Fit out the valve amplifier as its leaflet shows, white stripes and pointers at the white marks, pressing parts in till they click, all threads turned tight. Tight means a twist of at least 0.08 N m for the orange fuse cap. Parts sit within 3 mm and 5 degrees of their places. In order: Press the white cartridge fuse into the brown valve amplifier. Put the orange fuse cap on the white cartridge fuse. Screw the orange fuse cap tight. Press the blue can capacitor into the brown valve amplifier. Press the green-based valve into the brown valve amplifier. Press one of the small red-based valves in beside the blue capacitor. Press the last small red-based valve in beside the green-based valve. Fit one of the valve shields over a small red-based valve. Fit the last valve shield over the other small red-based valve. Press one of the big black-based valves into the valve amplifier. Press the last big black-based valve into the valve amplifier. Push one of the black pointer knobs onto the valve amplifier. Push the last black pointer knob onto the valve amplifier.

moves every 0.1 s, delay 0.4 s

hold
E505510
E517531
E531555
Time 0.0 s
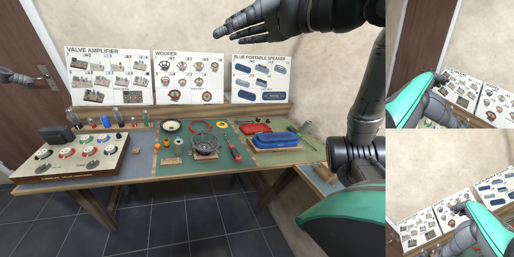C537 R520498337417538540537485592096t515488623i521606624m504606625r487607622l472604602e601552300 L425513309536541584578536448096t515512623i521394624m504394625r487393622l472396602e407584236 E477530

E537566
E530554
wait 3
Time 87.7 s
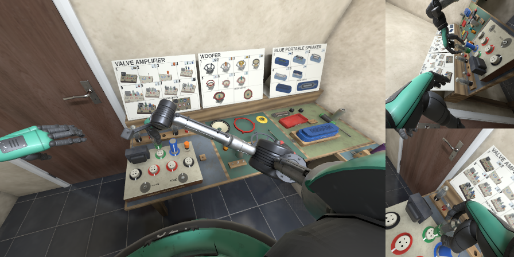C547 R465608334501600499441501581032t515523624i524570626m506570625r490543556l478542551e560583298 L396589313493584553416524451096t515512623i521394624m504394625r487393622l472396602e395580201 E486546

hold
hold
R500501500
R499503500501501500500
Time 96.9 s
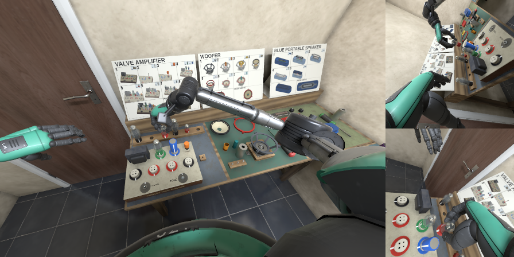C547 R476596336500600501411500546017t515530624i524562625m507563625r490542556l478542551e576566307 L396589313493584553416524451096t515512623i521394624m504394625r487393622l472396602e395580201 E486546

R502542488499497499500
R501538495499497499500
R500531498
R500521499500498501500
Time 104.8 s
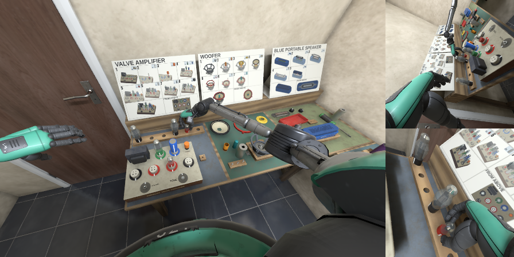C547 R496637380501600500420501560034t515522625i524571625m506571625r490541566l479539560e570573305 L396589313493584553416524451096t515512623i521394624m504394625r487393622l472396602e395580201 E486546

Rt501511497i499496498m500497498r500500499l500500499
Rt502521493i498491497m500491496r500500497l500500497
Rt503530488i498486495m499486494
R500499500t503528489m499486494r500500497l501501497
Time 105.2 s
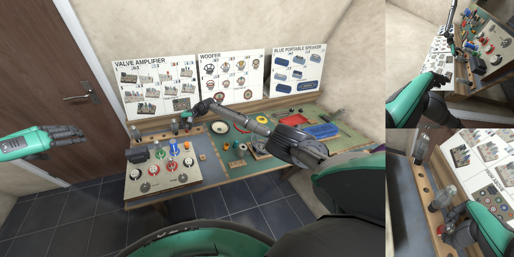C547 R497637380501600500420501560021t515528625i524563626m506564626r490541566l479539560e570573305 L396589313493584553416524451096t515512623i521394624m504394625r487393622l472396602e395580201 E486546

R500493500i497485495m499485494r500500497
R500485500l501501498e505493504
R500474500500502500500r500500497l500500498
R499466498499504500500
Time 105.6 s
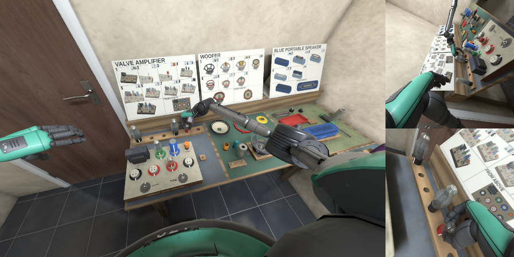C547 R497637380501600500420501560017t515531624i524562625m506564625r490540563l479539557e570573305 L396589313493584553416524451096t515512623i521394624m504394625r487393622l472396602e395580201 E486546

R497457495499505500500r500501497l500500498
R496451491500506500500
R491451483500507500500
R486456474500507500500r500501498l500501498
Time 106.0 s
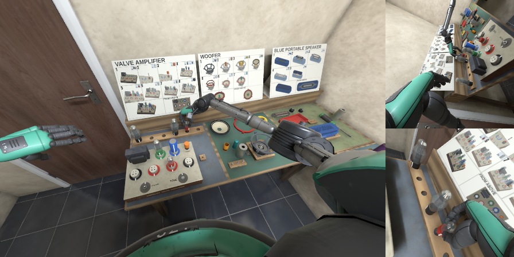C547 R497629380501600500421501561016t515531624i523562625m505564625r490540560l479540554e573571306 L396589313493584553416524451096t515512623i521394624m504394625r487393622l472396602e395580201 E486546

R481468464499507500500
R478478457499507500500
R476484453499507499500e496501501
R475485453500507499500e492501503
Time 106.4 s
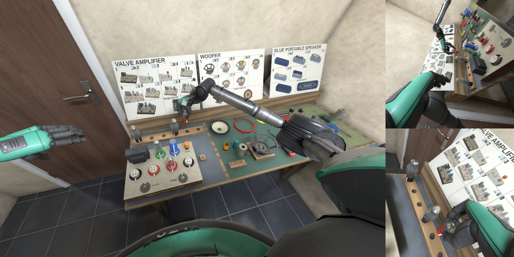C547 R493610375500600500427500568016t515531624i523562625m505564625r490541557l479540552e577566307 L396589313493584553416524451096t515512623i521394624m504394625r487393622l472396602e395580201 E486546

R475485453500507500500
R475485453499507500500
R475485453499507500500t502527489r499501500l500501500
R475485453500507500500
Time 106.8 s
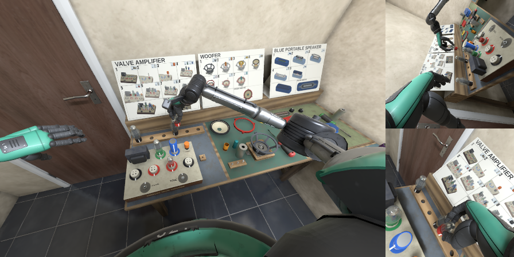C547 R484601357501600500434500575016t515531624i523562625m505564625r490542556l478541551e578566307 L396589313493584553416524451096t515512623i521394624m504394625r487393622l472396602e395580201 E486546

R474489452500507499500
R475494452499507499500
R477509457499507500500
R482526465500507500500
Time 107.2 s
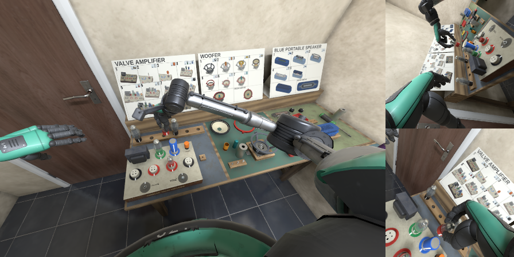C547 R474594338500600500443500582016t515531624i523562625m505564625r490542556l478542551e571567308 L396589313493584553416524451096t515512623i521394624m504394625r487393622l472396602e395580201 E486546

R488539476500506499500e487515490
R493544486499506500500e495514490
R497540494500505500500
R499535497500504500500
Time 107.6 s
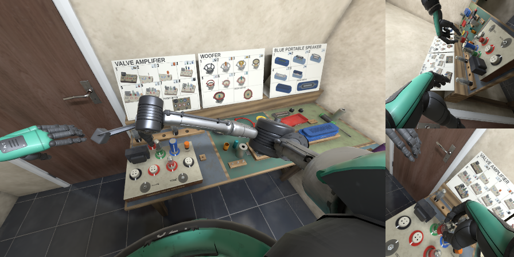C547 R464595320500600500451500587016t514531624i523562625m505564625r490543556l478542551e558571308 L396589313493584553416524451096t515512623i521394624m504394625r487393622l472396602e395580201 E486546

R500524498500503500500
R500516499
R500507500
hold
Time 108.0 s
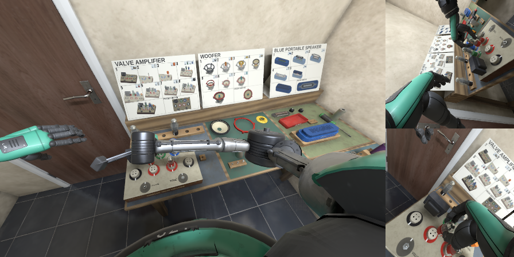C547 R461612314501600500458500591016t514531624i523562625m505564625r490543556l478542551e554577304 L396589313493584553416524451096t515512623i521394624m504394625r487393622l472396602e395580201 E486546

R500500500
hold
hold
R500502499501500502500t501527490m501485493
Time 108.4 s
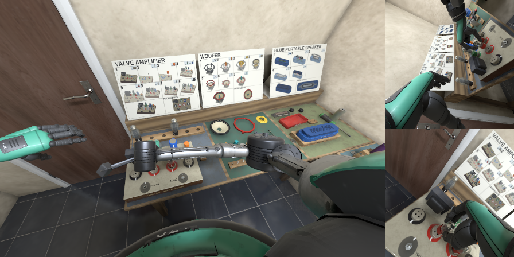C547 R461618314501600500460501592016t514531624i523562625m505564625r490543556l478542551e555580302 L396589313493584553416524451096t515512623i521394624m504394625r487393622l472396602e395580201 E486546

R500504499503500505500
R500505499
R500505499501500502500t503526490i498487496
R500507500t504525491i498489496m499486494
R500508500t505524491i498490496m499487494
R501509500t505523492i498491497m499488495
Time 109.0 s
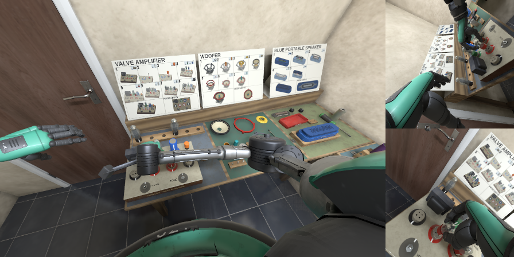C547 R461619314497600502460497592017t512531624i524561625m507564625r490543556l478542551e556580301 L396589313493584553416524451096t515512623i521394624m504394625r487393622l472396602e395580201 E486546

Rt505525491i498491497m499487495
Rt503528489i498488496m499487495
Rt502529489i498487495
Rt503531487i497486494m500485493
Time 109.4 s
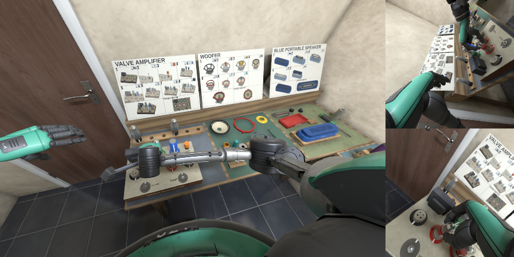C547 R460620314495600503460495592017t512530624i524560625m507563624r490543556l478542551e557581301 L396589313493584553416524451096t515512623i521394624m504394625r487393622l472396602e395580202 E486546

R501505501t504538482i496482492m500481491
R500508502t504539481m499481491
R501510502i497481492
R501512501
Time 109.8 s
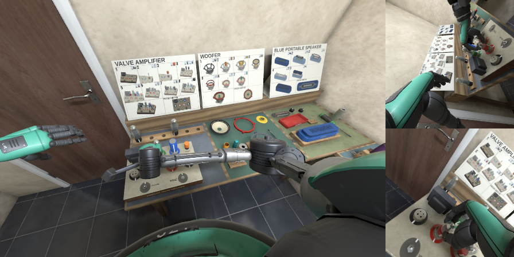C547 R460622313496600503460496592016t515530624i524561625m506563624r490543556l478542551e557582300 L396589313493584553416524451096t515512623i521394624m504394625r487393622l472396602e395580201 E486546

R501513501
R501513501
hold
R501510502
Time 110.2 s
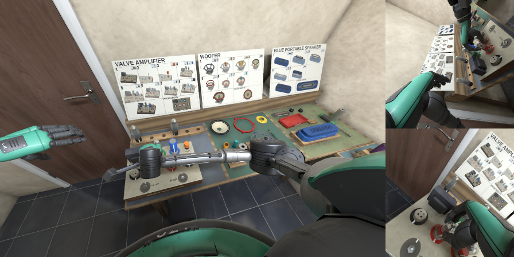C547 R460622314495600503460496592015t514531624i523561625m504563624r490543556l478542551e557582300 L396589313493584553416524451096t515512623i521394624m504394625r487393622l472396602e394580202 E486546

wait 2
R501505502t503525491i498488496m501488496
R501501502t500504499i500498499m500498499
R501501502t500499500i500501500m500501500
R501501501t500499500i500501500
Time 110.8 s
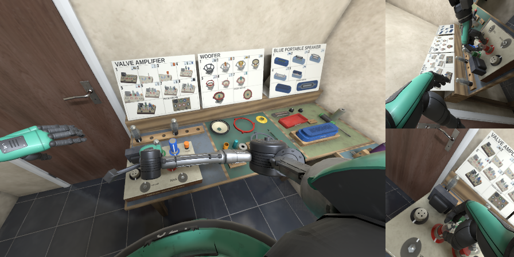C547 R460624314495600503460495592015t514531624i524561625m504563624r490543556l478542551e557582300 L396589313493584553416524451096t515512623i521394624m504394625r487393622l472396602e394580202 E486546

Rt500499500i500502500m500502500
Ri500503500m500503500
Rt500493499i499508500m500508500r500499502l500499502
Rt500490499i499510500m501508500r501497504
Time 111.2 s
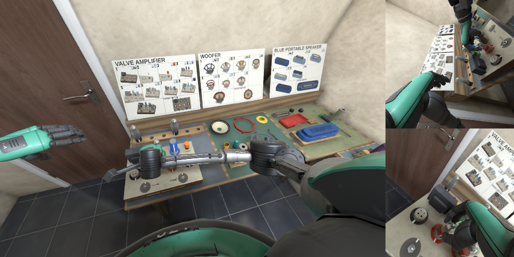C547 R461623314496600502460496592020t514528624i524562625m504564625r490543556l478542551e558582300 L396589313493584553416524451096t515512623i521394624m504394625r487393622l472396602e395580201 E486546

Rt500493500i500507500m502505500r500498506l501498505
Rt500498501m502501501r500499504l501499503
R500495500t500496501i500505501m501505501l501499505e499496503
R500487500t501491500i500510500m500510500r500500502e498494505
R500477500m500509500r500500502l500499503e497492507
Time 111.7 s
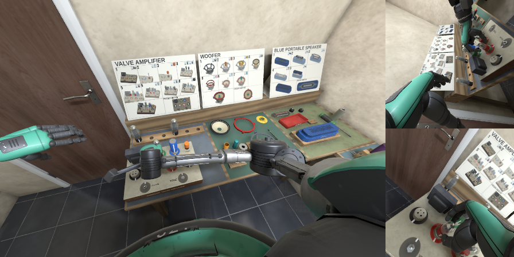C547 R461624314496600502460496592034t515522624i523570625m504572625r490541558l478541552e558582300 L396589313493584553416524451096t515512623i521394624m504394625r487393622l472396602e395580201 E486546

R501468501501499499500r500500502
R507460503501499497500t500498500r500500502
R517455507502498496500r500500502
R528457511503497495500
